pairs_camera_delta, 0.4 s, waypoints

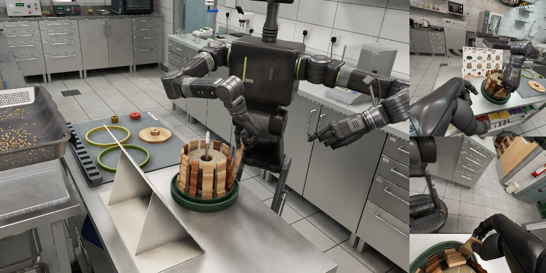R 130 34 1202, -27 86 43, 96 23 14, 4, tips 15 38 124, 24 57 125, 6 57 125, -10 43 56, -22 41 51. L 353 -1 1041, -44 35 83, 82 -22 52, 43, tips 15 -7 124, 15 -86 125, 6 -44 74, -10 -40 66, -22 -39 59. Base. Camera 741, 5 -89 -45

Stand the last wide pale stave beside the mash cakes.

R: position x=-20 y=+5 z=-12 rotation rx=+6.0 ry=+4.0 rz=-7.4 grip=-4 thumb thumb_x=+3 thumb_y=+19 thumb_z=-8 index index_x=-2 index_y=-10 index_z=-4 middle middle_x=-1 middle_y=-10 middle_z=-5 ring ring_x=+0 ring_y=+0 ring_z=+0 little little_x=+1 little_y=-1 little_z=+1 | L: position x=+0 y=+0 z=+0 rotation rx=+0.0 ry=+0.0 rz=-0.1 grip=-1 thumb thumb_x=+0 thumb_y=+0 thumb_z=+0 index index_x=+0 index_y=+0 index_z=+0 middle middle_x=+0 middle_y=+0 middle_z=+0 ring ring_x=+0 ring_y=+0 ring_z=+0 little little_x=+0 little_y=+0 little_z=+0 | base forward=+0 left=+0 turn_left=+0.0
